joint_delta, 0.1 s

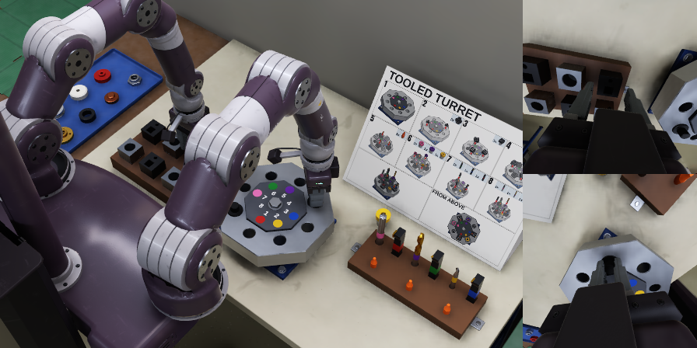R joints -8 54 22 80 0 24 53, 489 -130 107, 0 0 -100, -71 -71 0, 18. L joints -1 47 31 90 0 13 1, 434 182 97, 0 0 -100, 0 -100 0, 58. Torso joints 845. Base. Camera -291 -690 1362, 47 43 -77, 64 -77 -4

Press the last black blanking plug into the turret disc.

R500509501494502497499491 L500500500499500501500500 B500500500
